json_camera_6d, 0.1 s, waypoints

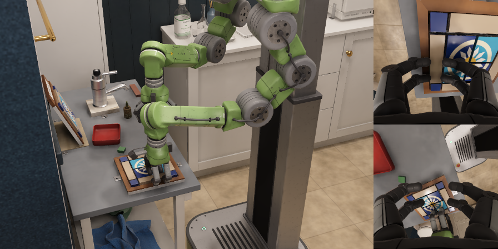R -104 -7 1732, 1 84 54, 100 3 -6, 46, tips 18 -31 131, 18 31 131, -18 31 131, -18 -31 130. L -95 173 1636, -2 79 61, -36 -58 74, 19, tips 18 18 130, 18 -16 130, -18 -17 130, -18 18 130. Base. Camera 1049, -1 -84 -54
{"right": {"position": [-0.104, -0.007, 1.732], "rotation": [0.068, -0.540, 0.839, 0.998, 0.030, -0.062], "gripper": 0.046, "thumb": [0.018, -0.031, 0.131], "index": [0.018, 0.031, 0.131], "middle": [-0.018, 0.031, 0.131], "ring": [-0.018, -0.031, 0.130]}, "left": {"position": [-0.095, 0.173, 1.636], "rotation": [-0.934, 0.202, -0.294, -0.356, -0.577, 0.735], "gripper": 0.019, "thumb": [0.018, 0.018, 0.130], "index": [0.018, -0.016, 0.130], "middle": [-0.018, -0.017, 0.130], "ring": [-0.018, 0.018, 0.130]}, "base": [0.000, 0.000, 0.000]}

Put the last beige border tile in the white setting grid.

{"right": {"position": [-0.104, -0.008, 1.732], "rotation": [0.058, -0.549, 0.834, 0.998, 0.026, -0.052], "gripper": 0.045, "thumb": [0.018, -0.031, 0.131], "index": [0.018, 0.031, 0.131], "middle": [-0.018, 0.030, 0.130], "ring": [-0.018, -0.031, 0.130]}, "left": {"position": [-0.094, 0.174, 1.637], "rotation": [-0.933, 0.209, -0.293, -0.360, -0.575, 0.735], "gripper": 0.025, "thumb": [0.018, 0.022, 0.130], "index": [0.018, -0.020, 0.130], "middle": [-0.018, -0.019, 0.130], "ring": [-0.018, 0.021, 0.130]}, "base": [0.000, 0.000, 0.000]}
